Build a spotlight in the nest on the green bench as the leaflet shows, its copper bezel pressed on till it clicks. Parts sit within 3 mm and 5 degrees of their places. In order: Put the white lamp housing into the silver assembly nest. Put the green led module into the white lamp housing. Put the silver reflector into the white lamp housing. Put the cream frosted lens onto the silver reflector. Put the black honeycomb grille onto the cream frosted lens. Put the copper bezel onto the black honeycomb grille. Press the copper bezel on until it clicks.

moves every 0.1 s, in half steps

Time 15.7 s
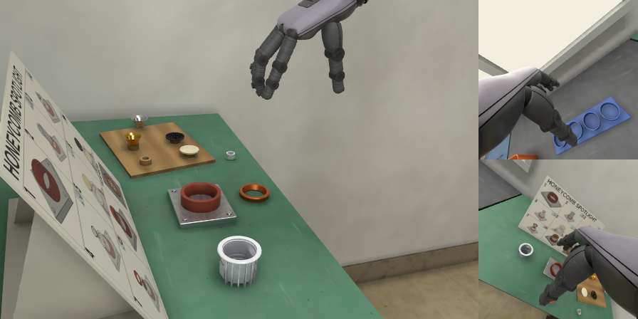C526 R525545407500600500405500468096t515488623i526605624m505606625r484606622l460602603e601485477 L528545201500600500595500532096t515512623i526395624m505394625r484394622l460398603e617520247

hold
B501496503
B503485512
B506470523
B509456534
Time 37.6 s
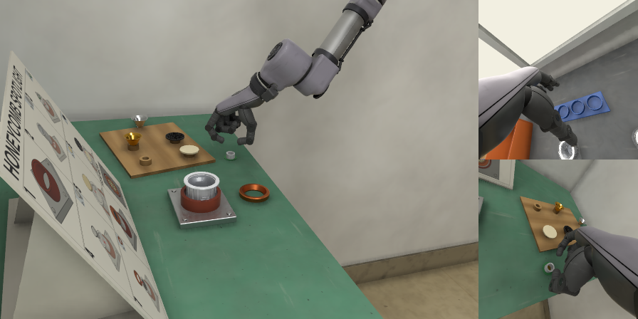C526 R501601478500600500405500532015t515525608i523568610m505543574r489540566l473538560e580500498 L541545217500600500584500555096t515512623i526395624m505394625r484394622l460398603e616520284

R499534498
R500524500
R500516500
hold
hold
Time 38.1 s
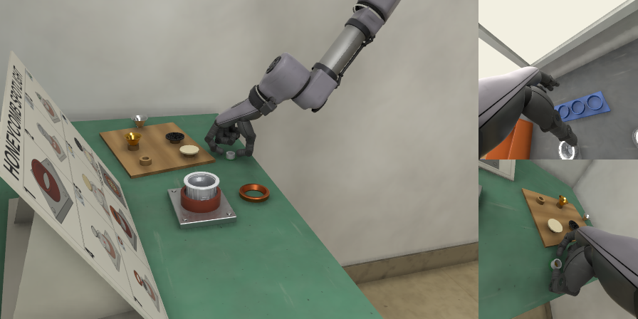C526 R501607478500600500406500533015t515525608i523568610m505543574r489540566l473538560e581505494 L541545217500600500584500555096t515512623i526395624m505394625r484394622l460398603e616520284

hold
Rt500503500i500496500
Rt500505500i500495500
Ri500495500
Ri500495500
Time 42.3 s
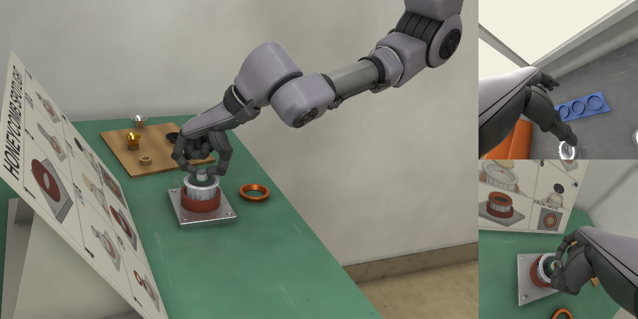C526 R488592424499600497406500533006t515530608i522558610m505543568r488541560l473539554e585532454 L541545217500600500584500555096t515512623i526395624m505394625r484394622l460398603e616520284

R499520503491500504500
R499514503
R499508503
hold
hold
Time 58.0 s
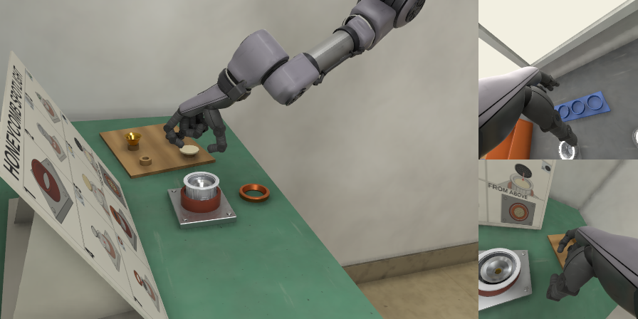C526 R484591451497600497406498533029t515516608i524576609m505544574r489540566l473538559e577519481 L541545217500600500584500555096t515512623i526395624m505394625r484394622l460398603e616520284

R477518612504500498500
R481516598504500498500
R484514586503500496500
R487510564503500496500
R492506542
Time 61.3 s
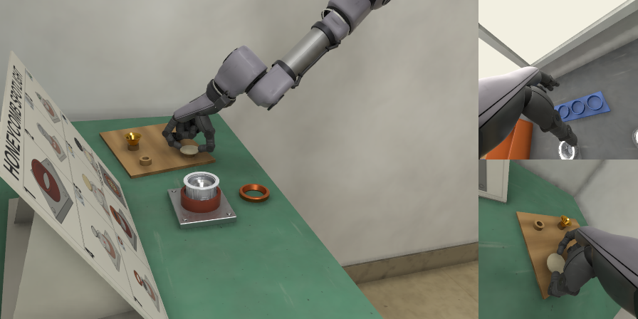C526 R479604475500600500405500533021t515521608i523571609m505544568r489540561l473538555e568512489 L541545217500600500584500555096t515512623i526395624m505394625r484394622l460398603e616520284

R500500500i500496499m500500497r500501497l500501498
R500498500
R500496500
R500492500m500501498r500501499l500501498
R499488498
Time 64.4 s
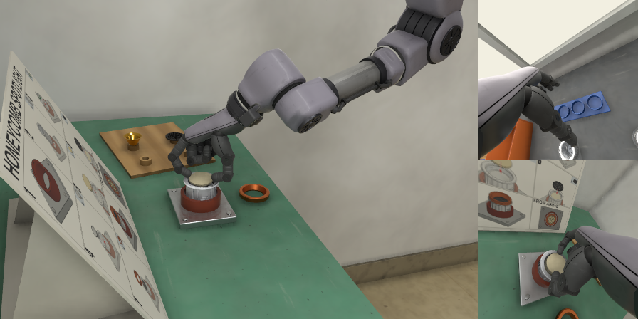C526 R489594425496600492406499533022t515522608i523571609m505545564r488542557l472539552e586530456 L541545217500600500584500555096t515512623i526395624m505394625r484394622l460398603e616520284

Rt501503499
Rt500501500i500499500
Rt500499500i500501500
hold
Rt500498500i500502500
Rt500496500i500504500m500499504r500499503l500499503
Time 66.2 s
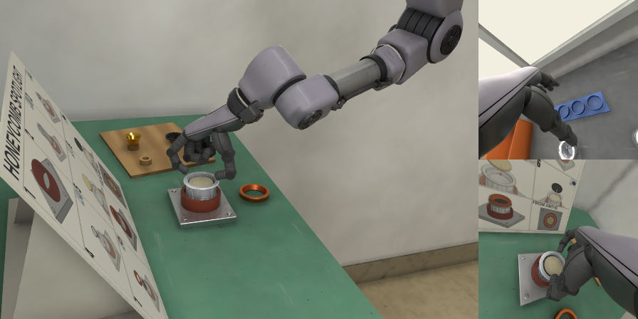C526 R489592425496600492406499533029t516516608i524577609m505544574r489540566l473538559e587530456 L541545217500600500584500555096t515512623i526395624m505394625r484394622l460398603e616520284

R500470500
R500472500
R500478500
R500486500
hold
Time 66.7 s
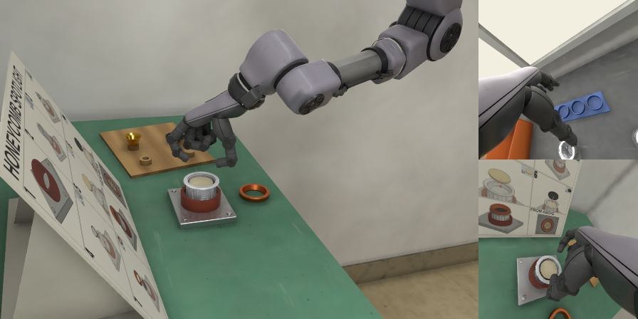C526 R489587425496600492406499533030t516516608i524577609m505544574r489540566l473538559e587530458 L541545217500600500584500555096t515512623i526395624m505394625r484394622l460398603e616520284

hold
hold
R494502516502502499500
R488504535504504498500
R481508561504506498500
R478510578
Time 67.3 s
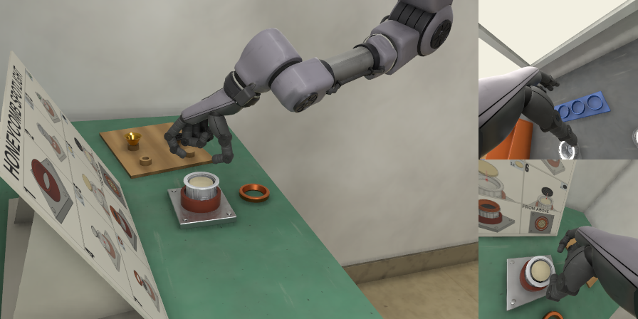C526 R487588431497600494406499535030t516516608i524577609m505544574r489540566l473538559e583528465 L541545217500600500584500555096t515512623i526395624m505394625r484394622l460398603e616520284

R473512591502504499500
R470512599504506498500
R469512602504506498500
R469512602504504498500
R469512602504504498500
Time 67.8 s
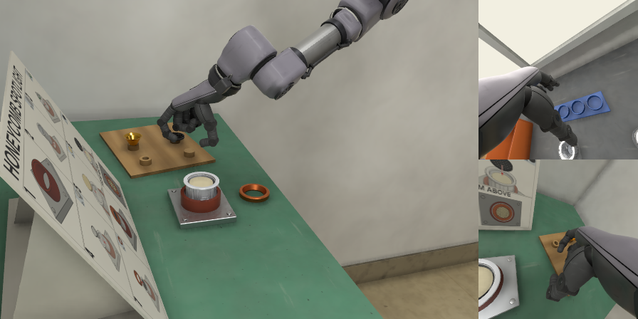C526 R480591456498600496408500539030t516516608i524577609m505544574r489540566l473538559e570514487 L541545217500600500584500555096t515512623i526395624m505394625r484394622l460398603e616520284

R469512604504506498500
R469512604504506498500
R469512602504506498500
R472512594
R476510578503504501500
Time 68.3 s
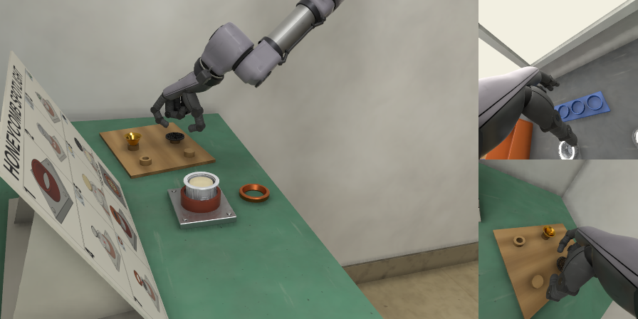C526 R472594480500600498410501543030t516516608i524577609m505544574r489540566l473538559e559502497 L541545217500600500584500555096t515512623i526395624m505394625r484394622l460398603e616520284

R483508557503504501500
R490506538504504498500
R494502521
hold
R499500503
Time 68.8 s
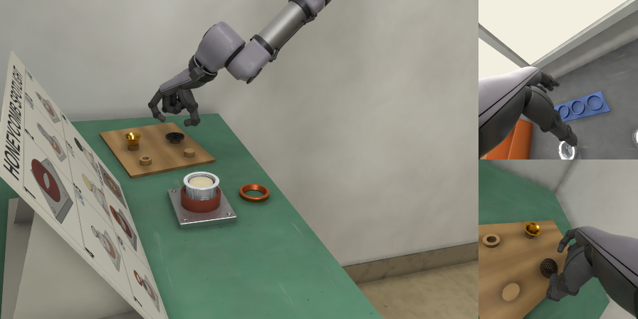C526 R469595492500600500411500545030t516516608i524577609m505544574r489540566l473538559e556500498 L541545217500600500584500555096t515512623i526395624m505394625r484394622l460398603e616520284

hold
hold
hold
hold
R500516500
R500532500
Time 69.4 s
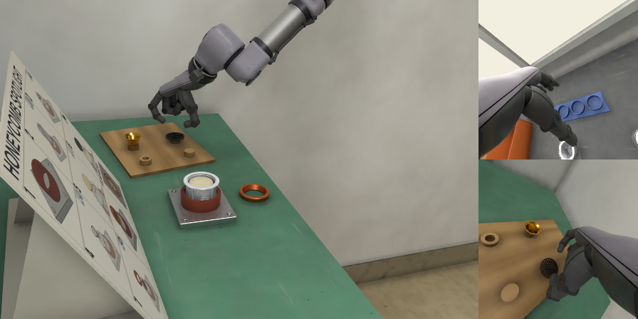C526 R469597492500600500411500545030t516516608i524577609m505544574r489540566l473538559e557502497 L540545217500600500584500555096t515512623i526395624m505394625r484394622l460398603e616520284

R501538497
R501534497
R500524500499500503500
R500514500
R501506502
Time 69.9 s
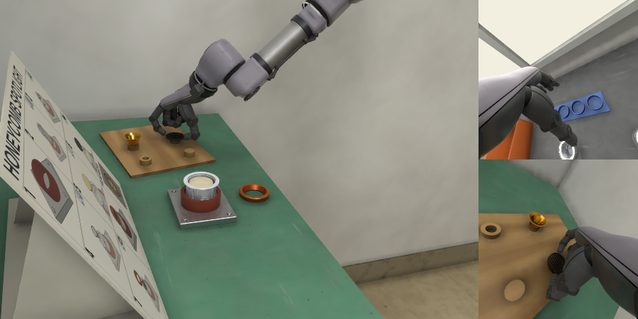C526 R469604492499600499411500545030t516516608i524577609m505544574r489540566l473538559e558509491 L541545217500600500584500555096t515512623i526395624m505394625r484394622l460398603e616520284

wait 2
Rt500501500i500498500
Rt500505500i500495500
hold
Rt500505500i500495500
Rt500501500i500499500
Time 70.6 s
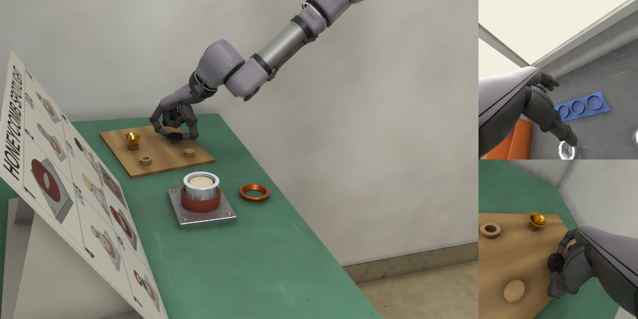C526 R469604492499600500411500545024t516520608i523573610m505544574r489540566l473538559e558510491 L541545217500600500584500555096t515512623i526395624m505394625r484394622l460398603e616520284

Rt500503500i500497499m500500498r500500499l500500499
Rt500503499m500500497r500500497l500500497
Rt500505499i499496499m500500497
Rm500500497r500500497
Ri500495498m500500497r500500497l500500498
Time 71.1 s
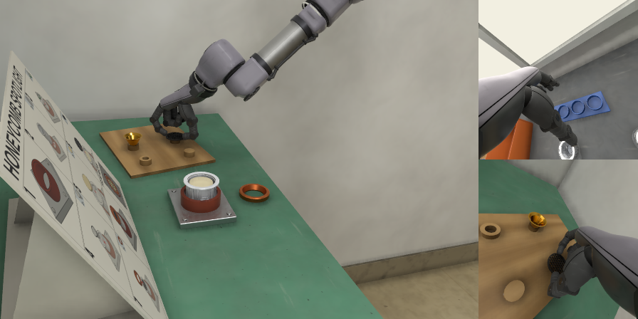C526 R469604492499600500411500545023t515520608i523573610m505544570r489540562l473538556e558510491 L541545217500600500584500555096t515512623i526395624m505394625r484394622l460398603e616520284

Rm500500497l500500498
Rt501505499m500500497r500500497l500500498
Ri500495499m500500497r500501497l500501498
R500498500
R500496500m500500497l500501498
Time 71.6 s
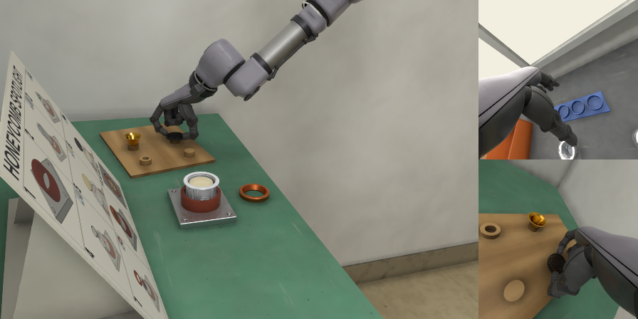C526 R469604492499600500411500545023t515520608i523573610m505544566r488541558l473538553e558509491 L541545217500600500584500555096t515512623i526395624m505394625r484394622l460398603e616520284

R500494500m500501498r500501499
R500492500
R501488497r500501499l500501499
R503480488500498500500
R507474474500496500500
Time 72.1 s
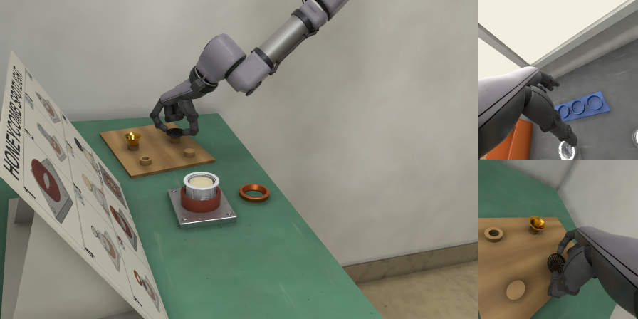C526 R469600490499600500410499544024t515520608i523573610m505545564r488542557l472540551e558507493 L541545217500600500584500555096t515512623i526395624m505394625r484394622l460398603e616520284

R516464455498494501500
R520454437
R526450416497496499500
R528456402497494499500
R531470394
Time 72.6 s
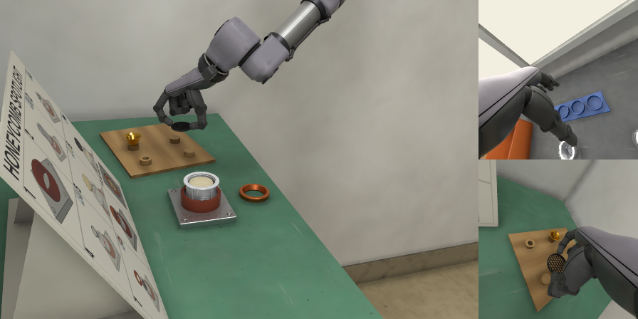C526 R475589471499600498408500540023t515520608i523572610m505545564r488542557l472540551e562502498 L540545217500600500584500555096t515512623i526395624m505394625r484394622l460398603e616520284

R532480389500494500500
R534490388498494501500
R534498388497494499500
R532502389497496499500
R532504387497496499500
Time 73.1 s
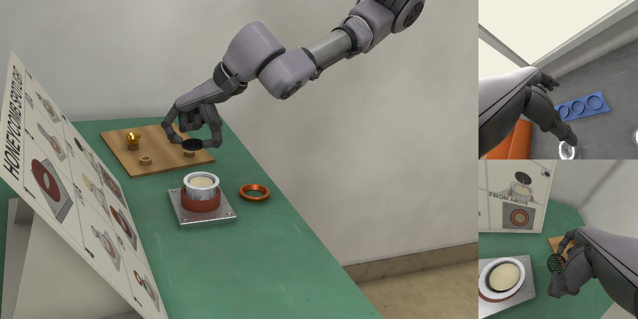C526 R484587442499600497407500537023t515520608i523572610m505545564r488542557l472540551e576521478 L541545217500600500584500555096t515512623i526395624m505394625r484394622l460398603e616520284

R529508399498494501500
R526514416498494501500t501503500i500496499l500500501
R518516442i500497499m500500502r500500502l500500502
R512516461498498501500m500499503l500499502
R506510479m500499503r500499503l500499502
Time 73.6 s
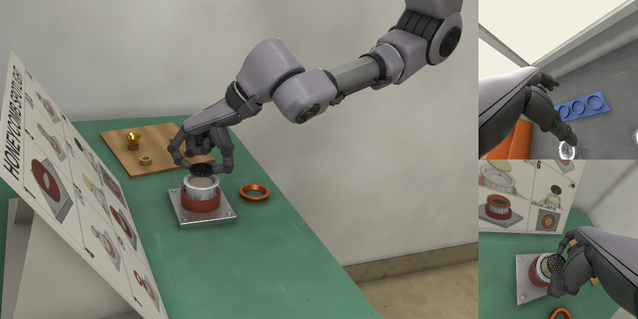C526 R489591425498600496406499533023t516520609i523572610m505544566r488542558l473539553e586531455 L541545217500600500584500555096t515512623i526395624m505394625r484394622l460398603e616520284

R503506492
hold
hold
hold
R498506501496500500500
R496512502494498501500
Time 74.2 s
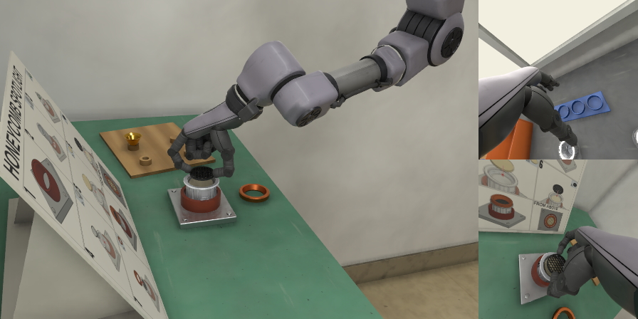C526 R489592424498600494406500533023t516520609i523572610m505544567r488541560l473539554e586531454 L541545217500600500584500555096t515512623i526395624m505394625r484394622l460398603e616520284

R497514504492498502500
R499514503492500502500
R500510500
R500506500
hold
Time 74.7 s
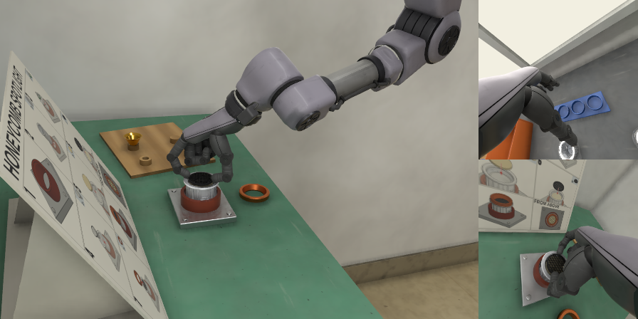C526 R489594424497599490406501533023t516520609i523572610m505544567r488541560l473539554e586530456 L541545217500600500584500555096t515512623i526395624m505394625r484394622l460398603e616520284

R500502500
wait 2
Rt500502499i500498499m500500501
Rt500501500i500499500
Rt500499500i500501500m500500499
Rm500500499
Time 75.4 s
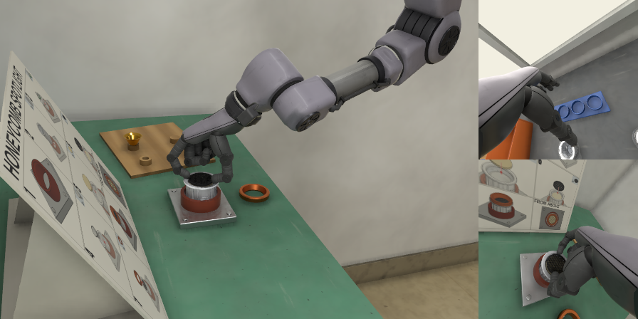C526 R489594424497599490406500533023t516520609i523572610m505544568r488541560l473539554e586531456 L541545217500600500584500555096t515512623i526395624m505394625r484394622l460398603e616520284

Rt500498500i500502500
Rt500496500i500504500m500500503r500499502l500499502
Ri501504500m500500505r500499504l500499504
Rm500500505r500499504
hold
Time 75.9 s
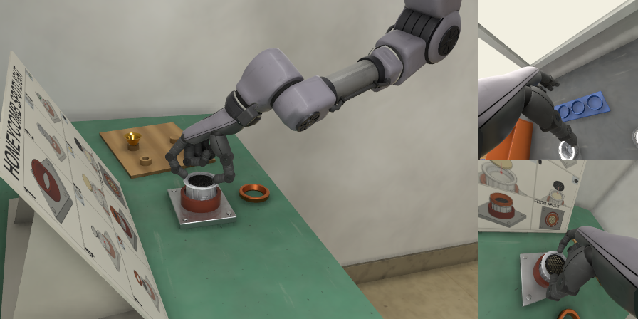C526 R489594424497599490406500533029t516516609i524577610m505544571r489540564l473538557e586531456 L541545217500600500584500555096t515512623i526395624m505394625r484394622l460398603e616520284

Rr500500501
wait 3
R500498500
hold
R500492500m500500501
R500484500r500500501l500500501
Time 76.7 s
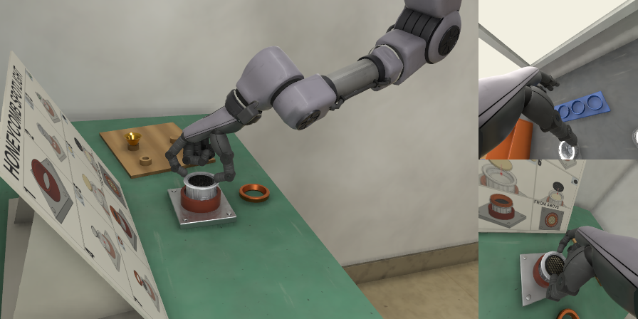C526 R489593424497599490406501533030t516516609i524577610m505544573r489540564l473538558e586530456 L541545217500600500584500555096t515512623i526395624m505394625r484394622l460398603e616520284

R500476500m500500501
R500472500m500500501r500500501l500500501
R500472500r500500501
R500478500
R500486500
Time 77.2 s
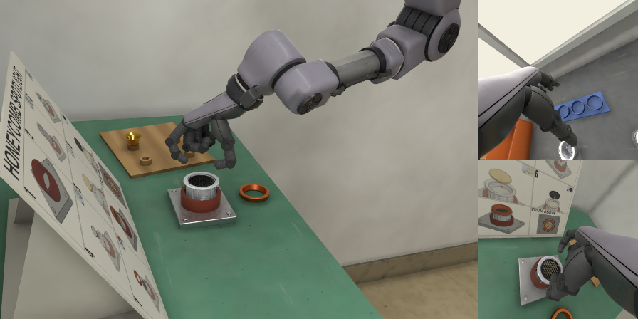C526 R489587424497599490406501533030t516516609i524577610m505544574r489540566l473538559e586530458 L541545217500600500584500555096t515512623i526395624m505394625r484394622l460398603e616520284

hold
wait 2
Ri500501502m500500501
Rt500496507i500507509m500501512
Rt499487514i501517515m500512533
Rt499477514i502522512m500541547
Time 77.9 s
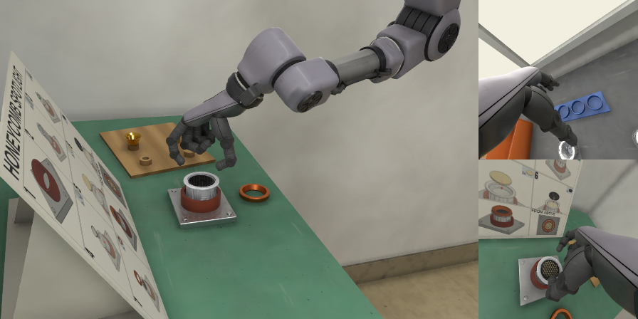C526 R489587424497599490406500533040t515511617i524586620m505545589r489540566l473538559e586530458 L541545217500600500584500555096t515512623i526395624m505394625r484394622l460398603e616520284

Rt500477507i501517505m500554538
Rm500549516
Ri500504499m500528502
hold
hold
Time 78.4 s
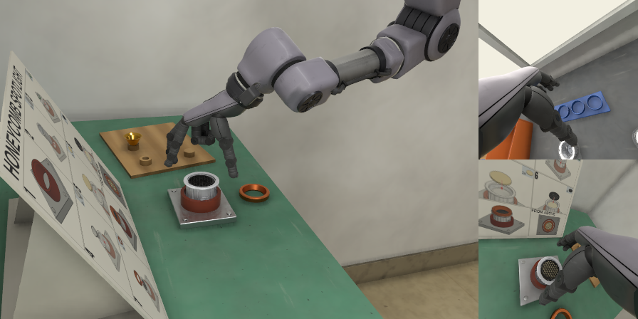C526 R489587424497599490406500533096t515488623i526605625m505606626r489540566l473538559e586530458 L541545217500600500584500555096t515512623i526395624m505394625r484394622l460398603e616520284

R501500502t500502501i500499500m500500499
R512492507502500499500t500508501i500496501m500496500
R527484514504500500500t500512501i499493501m500493500
R547482524506500499500t500512500i499491500m500490500
R562490532505500497500t500509501i499490500m500489500
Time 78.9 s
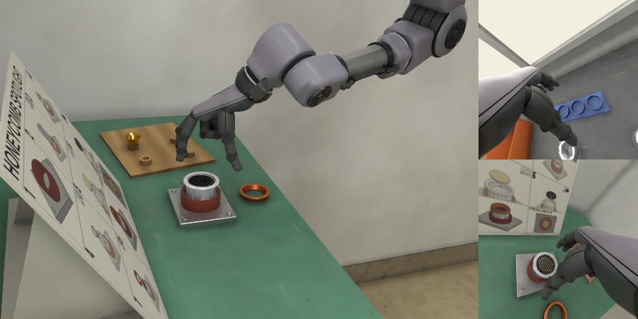C526 R494584427497600493406500533085t515498624i525597626m505599625r489540566l473538559e591527461 L541545217500600500584500555096t515512623i526395624m505394625r484394622l460398603e616520284

R572512538505500497500i499490500m500489500
R572536538505500497500t500502499i500495500m500495500
R562550532505500497500t500501498i500496500m500495500
R550552525505500497500t500496499i500499500m500499500
R533540517506500499500t500502500i500496500m500495500r500500499l500500499
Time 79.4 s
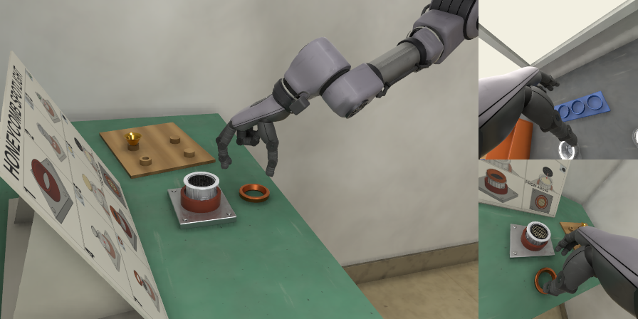C526 R510592436499600498406500533069t515504625i524588625m505588625r489540566l473538559e603520465 L541545217500600500584500555096t515512623i526395624m505394625r484394622l460398603e616520284

R521530512t499500500i500499500m500499500r500501500l500500501
R512516505502500499500t500504500m500499500r500500501
Rt500502500i500499500m500499500r500500501l500500501
Rt500506500i500497500m500496500r500500498l500500498
R500500500t500501500i500501500m500501500r500500499l500500499
Ri500502500m500502500
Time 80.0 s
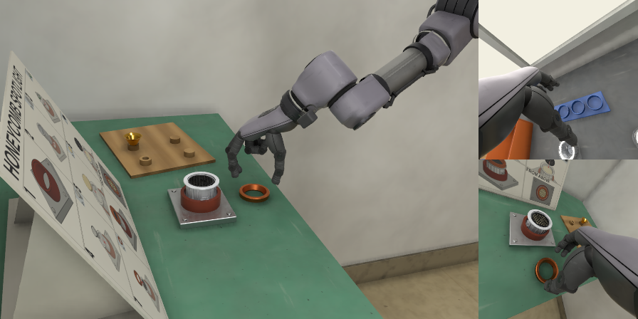C526 R513596437500600500406500533063t515508625i524586625m505586625r489540565l473538559e605520464 L541545217500600500584500555096t515512623i526395624m505394625r484394622l460398603e616520284

Rr500500501l500500501
hold
hold
R499516498
R500532496
R500538496
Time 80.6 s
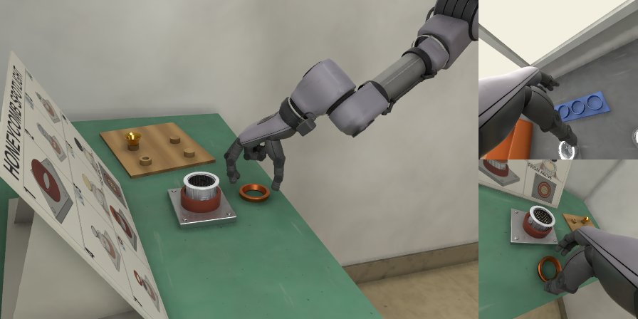C526 R513601437500600500406500533065t515507625i524587625m505587625r489540566l473538559e605521463 L541545217500600500584500555096t515512623i526395624m505394625r484394622l460398603e616520284

R501534497
R500524500
R500514500
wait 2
Rt500501500i500498500m500498500
Rt500504500i500495500m500495500
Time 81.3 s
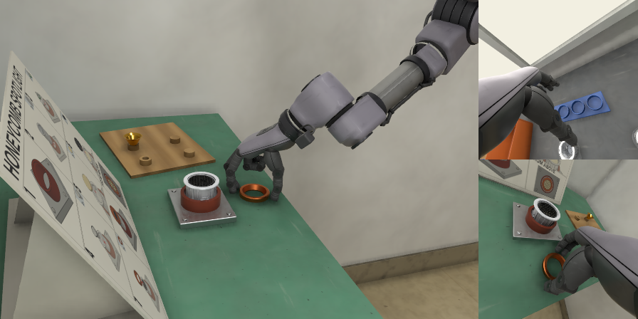C526 R513605437500600500406500533065t515507625i524587625m505587625r489540566l473538559e603522461 L541545217500600500584500555096t515512623i526395624m505394625r484394622l460398603e616520284

Rt500508500i499492500m500491500
Rt500510500i500495500m500494500
R500502500t500504500i500495500m500495500
Rt500499500i500499500m500499500
Rt500504500i500497500m500497500r500500499l500500499
Rt501509499i500496499m500496499r500500497l500500497
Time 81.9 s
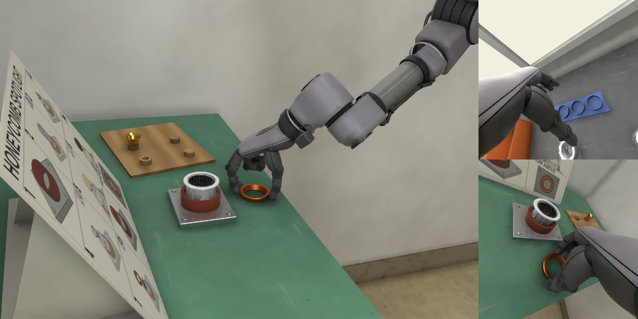C526 R513605437500600500406500533055t515510625i523580625m505580625r489540565l473538559e603522461 L541545217500600500584500555096t515512623i526395624m505394625r484394622l460398603e616520284

Rt501512499i500495500m500495499
Rr500500497
Rt501513499i500494500m500493499r500500497l500500498
Rl500500498
Rr500500497l500500498
Rl500501498
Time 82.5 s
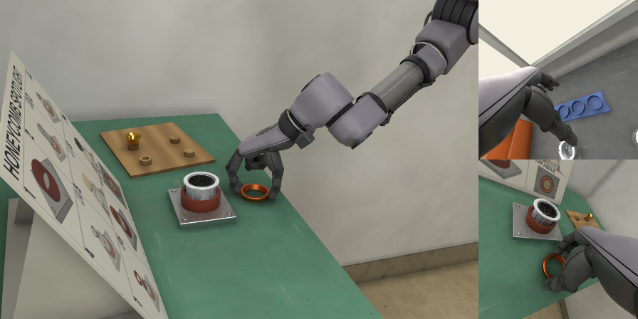C526 R513605437500600500406500533053t515511625i523579626m505579625r489540560l473538555e603522461 L541545217500600500584500555096t515512623i526395624m505394625r484394622l460398603e616520284

Rr500501497l500501498
R500500500
R500498500r500501498l500501498
R500494500
R500490500
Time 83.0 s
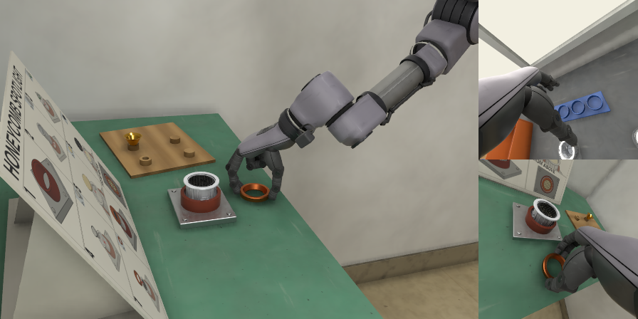C526 R513604437500600500406500533053t515511625i523579626m505579625r488542557l472539552e603522461 L541545217500600500584500555096t515512623i526395624m505394625r484394622l460398603e616520284

R500486500r500501499l500501499
R500478500
R499466498
R494450496
R486436494
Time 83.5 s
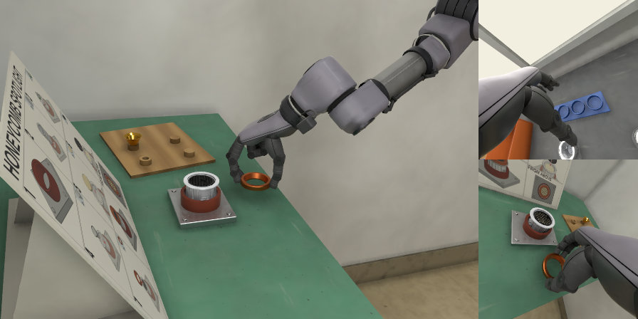C526 R513598437500600500406500533053t515511625i523579626m505579625r488543556l472540551e605520463 L541545217500600500584500555096t515512623i526395624m505394625r484394622l460398603e616520284

R467432483
R448436472
R429458459
R418482455
R424500459
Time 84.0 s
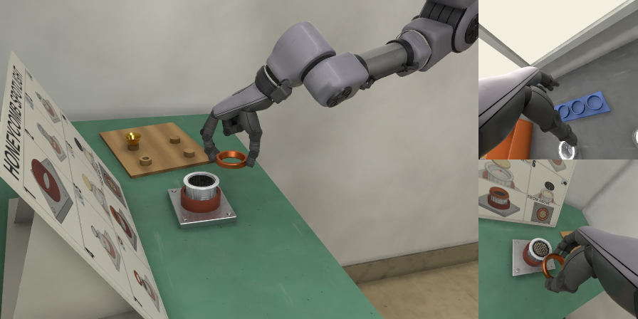C526 R499584429500600500406500533053t515511625i523579626m505579625r488543556l472540551e595527458 L541545217500600500584500555096t515512623i526395624m505394625r484394622l460398603e616520284

R437508466
R460514477
R474518484
R490514494
hold
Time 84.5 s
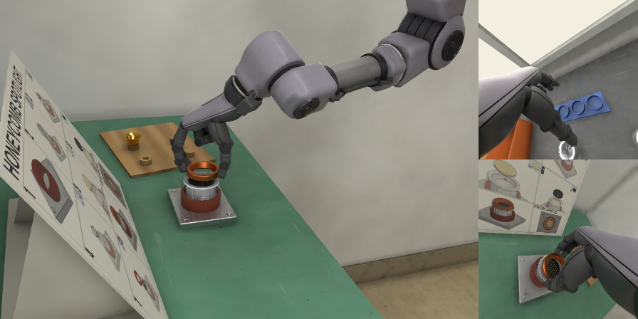C526 R489588423500600500406500533053t515511625i523579626m505579625r488543556l472540551e586532451 L541545217500600500584500555096t515512623i526395624m505394625r484394622l460398603e616520284

R498502501
hold
hold
hold
R501508502
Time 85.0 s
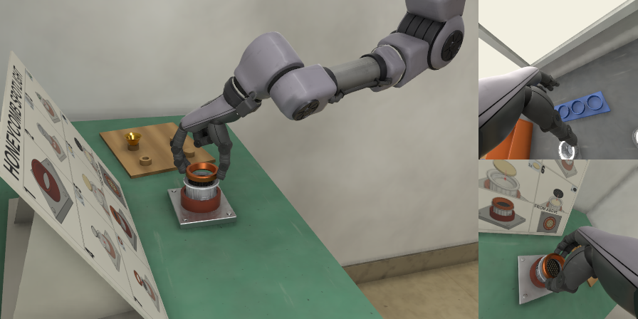C526 R489588423500600500406500533053t515511625i523579626m505579625r488543556l472540551e585532451 L541545217500600500584500555096t515512623i526395624m505394625r484394622l460398603e616520284

R499514503
R498514501
R498508501
R500504500
hold
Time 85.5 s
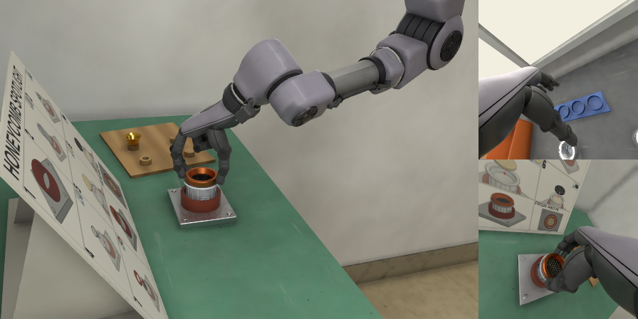C526 R488591424500600500406500533053t515511625i523579626m505579625r488543556l472540551e585532451 L541545217500600500584500555096t515512623i526395624m505394625r484394622l460398603e616520284

hold
hold
Rt500506500i500497500m500497500
Rt501500500i500499500m500499500
Rt500499500i500501500m500501500
hold
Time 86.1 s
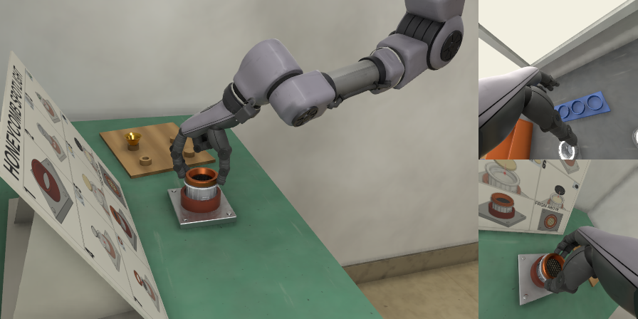C526 R489591424500600500406500533056t515510625i523580626m505581625r488543556l472540551e585532451 L541545217500600500584500555096t515512623i526395624m505394625r484394622l460398603e616520284

Rt500499500i500501500m500501500
Ri500501500m500501500
Rt500496500i500504500m500504500
Rt500497500m500503500
Rt500499500i500504500m500503500r500499503l500499503
Rt500501500r500499505l501498505
R500498500r500499505l501498506
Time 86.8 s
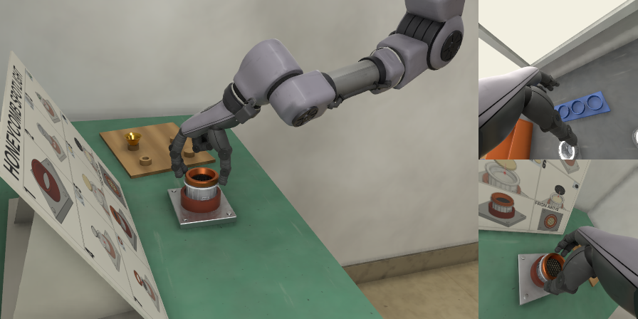C526 R489591424500600500406500533063t515507625i524585626m505585625r488541560l473539555e585532451 L541545217500600500584500555096t515512623i526395624m505394625r484394622l460398603e616520284

Rm500501500r500499506l500499505
Rr500499505
R500498500r500499504l500500502
R500494500
R500488500
